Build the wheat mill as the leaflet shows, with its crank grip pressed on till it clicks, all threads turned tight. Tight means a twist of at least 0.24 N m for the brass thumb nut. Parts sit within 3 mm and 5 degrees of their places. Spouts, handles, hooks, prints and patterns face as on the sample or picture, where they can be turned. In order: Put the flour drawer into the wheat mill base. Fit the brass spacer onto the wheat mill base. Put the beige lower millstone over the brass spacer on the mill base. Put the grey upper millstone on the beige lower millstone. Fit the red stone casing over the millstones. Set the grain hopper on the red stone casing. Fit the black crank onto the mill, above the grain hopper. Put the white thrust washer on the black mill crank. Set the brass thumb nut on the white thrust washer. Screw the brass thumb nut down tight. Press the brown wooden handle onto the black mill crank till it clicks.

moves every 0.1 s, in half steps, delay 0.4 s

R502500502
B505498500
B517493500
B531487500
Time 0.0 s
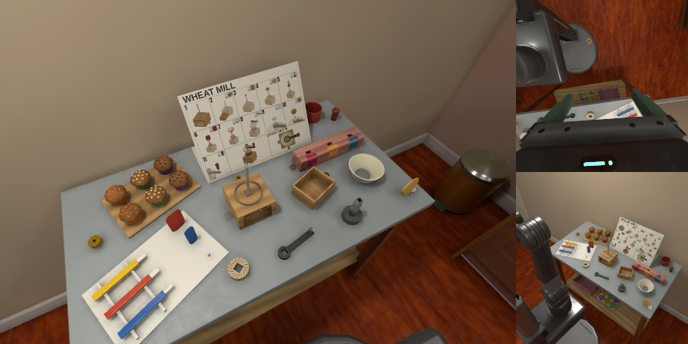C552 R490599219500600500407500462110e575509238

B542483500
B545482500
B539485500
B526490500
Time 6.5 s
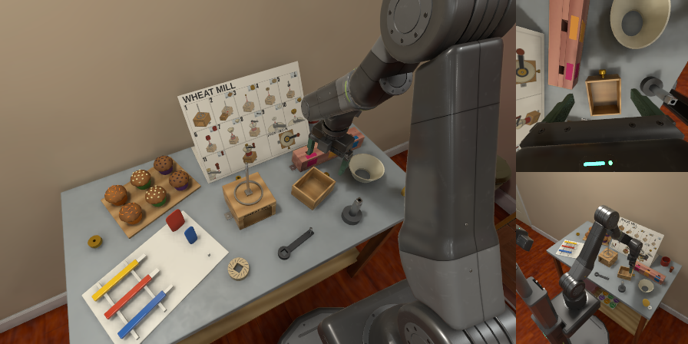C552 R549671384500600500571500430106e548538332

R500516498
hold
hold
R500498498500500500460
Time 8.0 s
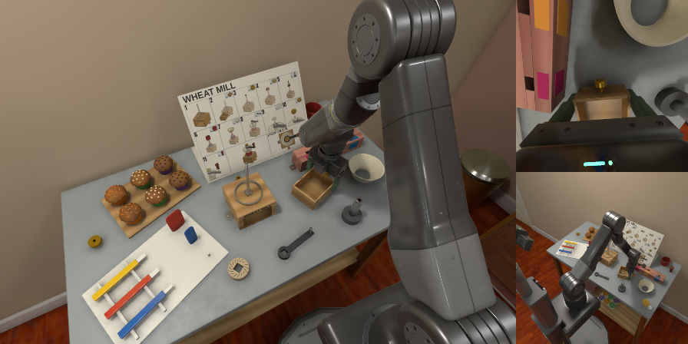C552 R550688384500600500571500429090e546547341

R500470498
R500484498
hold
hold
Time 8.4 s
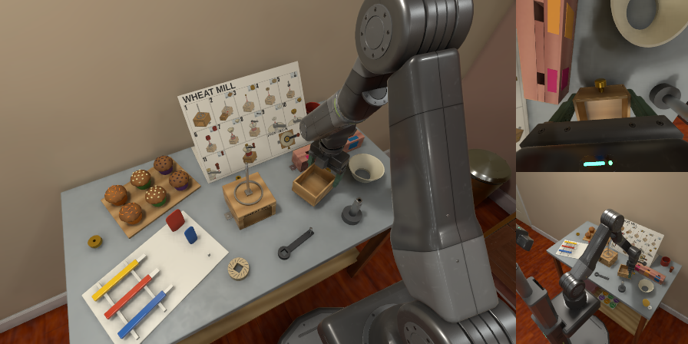C552 R550680383500600500571500429090e547541336

R498484496500502500500
R494466488500506500500
R481456462500524500500
R469454436500544500500
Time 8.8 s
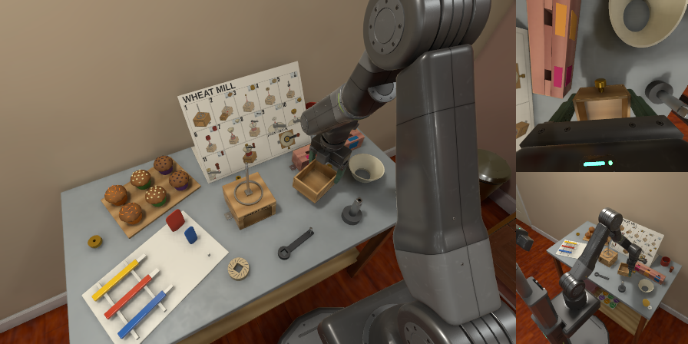C552 R550677383500600500571500429090e548540334

R461458423500556500500
R461464421500562500500
R461470423500564500500
R461472425500564502500
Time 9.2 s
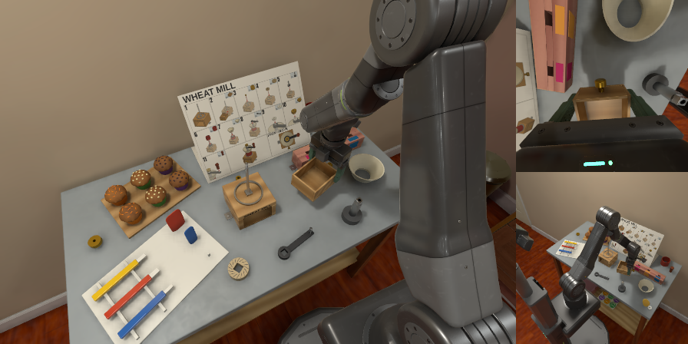C552 R547670378500600500561500421090e547533325

R461474427498562502500
R459476427498562500500
R457476429498564500500
R455476429500564502500
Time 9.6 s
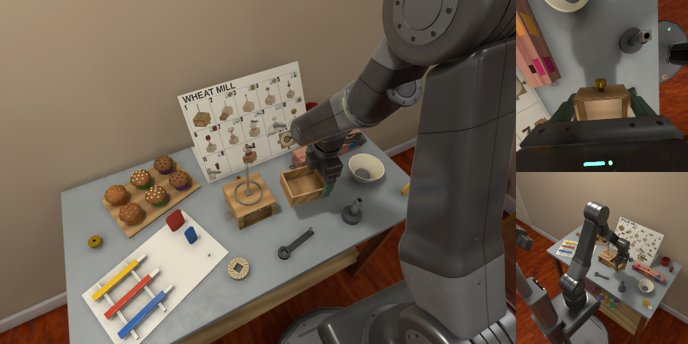C552 R538663361500600501518501402090e544524311

R453480427500564502500
R449488427500564500500
R445508431498564500500
R443532437498562502500
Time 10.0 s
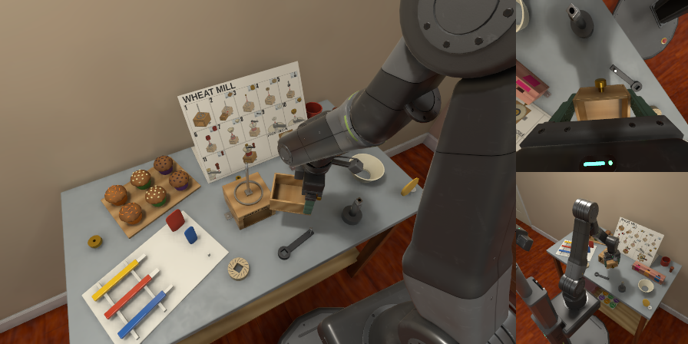C552 R528657343500600500465500406090e542519298

R449562451500560502500
R460586467500556502500
R474592486500534502500
R488584498500512502500
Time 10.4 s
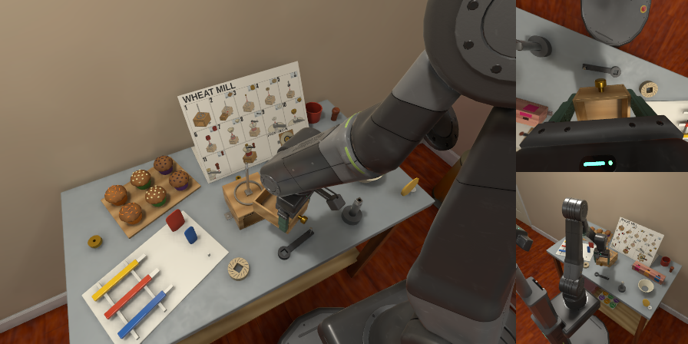C552 R516659328501600500426501433090e536519290

R496562502
R500540502
R502520502500500500500
R502510500
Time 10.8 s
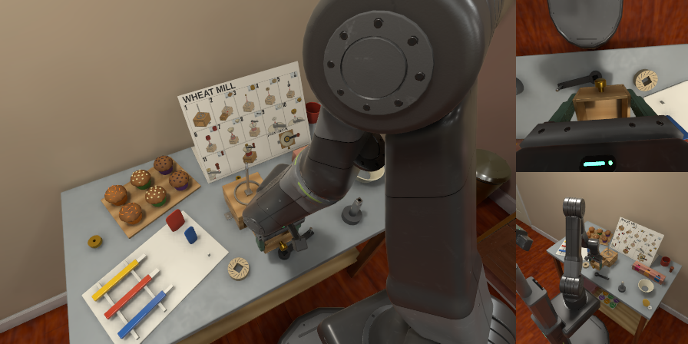C552 R509676324500600500411500455090e517530299

R502502500
hold
hold
hold
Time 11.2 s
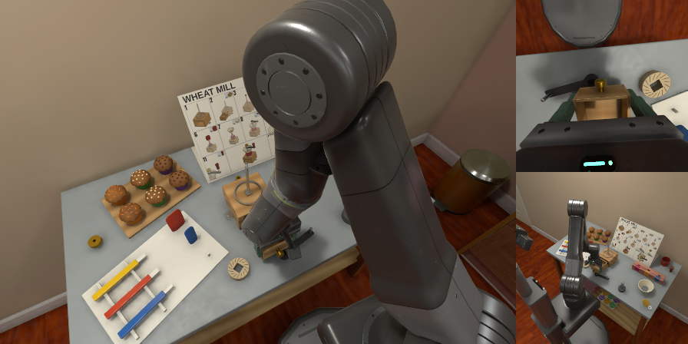C552 R509684324500600500411500455090e512536302

hold
hold
R504500500
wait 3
R502498500496500498500
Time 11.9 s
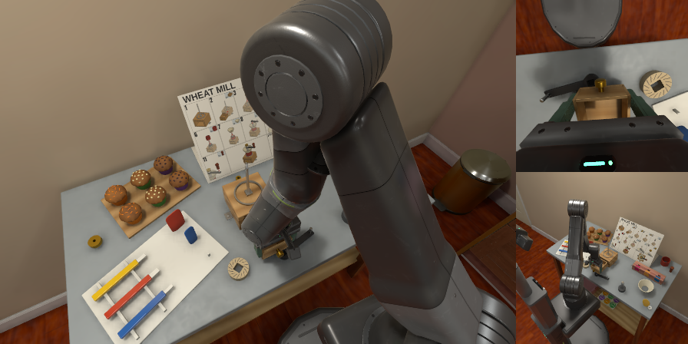C552 R509684324500600500411500455090e512536303

R502498502488500494500
R500498504486498494500
R498498508
R496496510
R496496508
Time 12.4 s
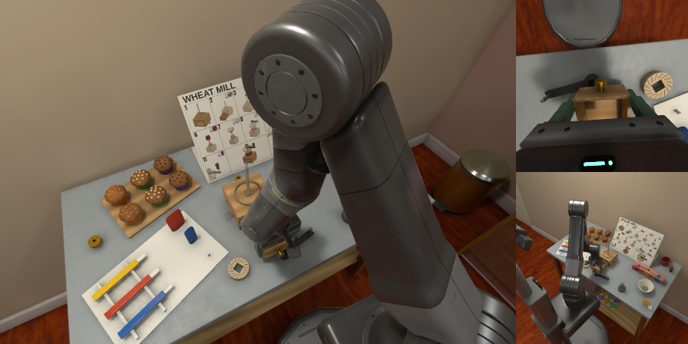C552 R509684325503600494411500455090e512536304

R502498500500500500500
hold
hold
R500498498
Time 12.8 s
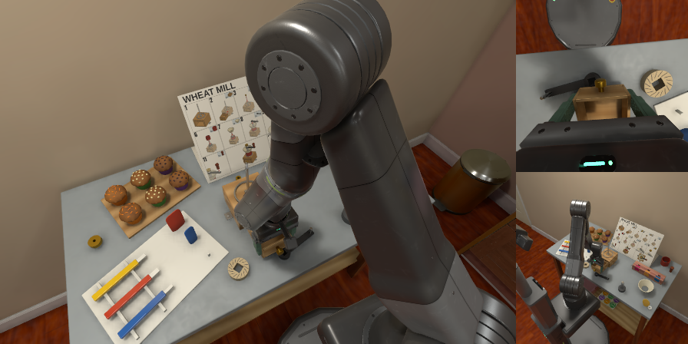C552 R509684326504600491411500455090e513537306

hold
hold
hold
R502500498502500500500
R500500498
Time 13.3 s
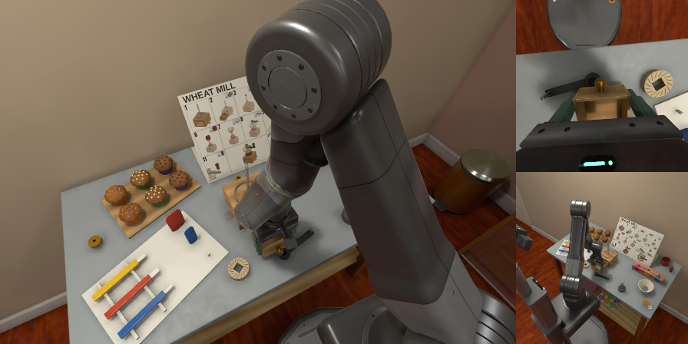C552 R509684326504600492411500455090e513537306

R498500500
R498500506
R498498508
R496498510
R496498508
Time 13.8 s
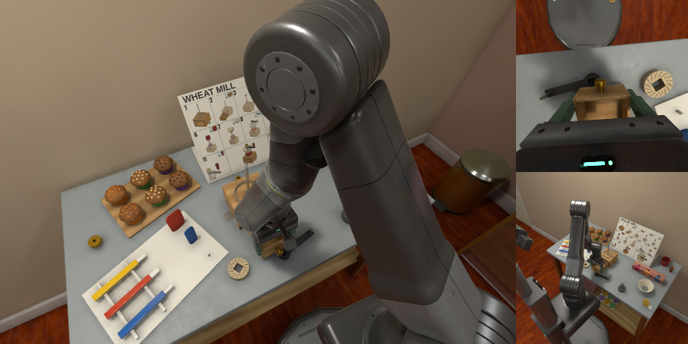C552 R508684326504600492411500455090e512537305

hold
R502498502
R502498500
hold
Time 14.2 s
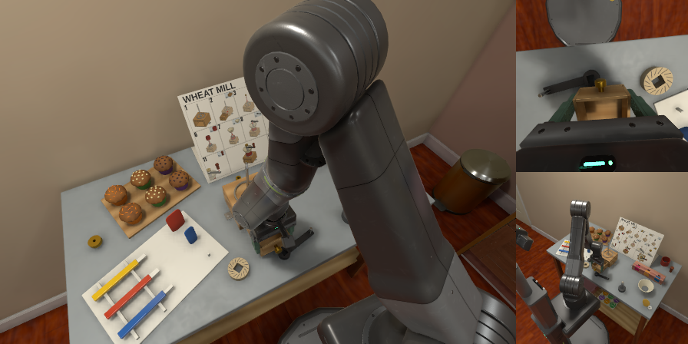C552 R507684328504600492411500455090e512537306

R500500500
R496502508504500502500
R492504518508500504500
R486508532510500506500
R479510546510500506500
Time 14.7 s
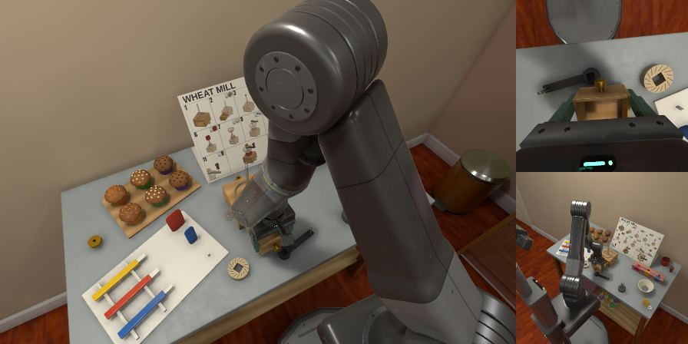C552 R507684328504600492411500455090e512537306

R475506552508500504500
R475502550
R481500538
R488498526500500500512
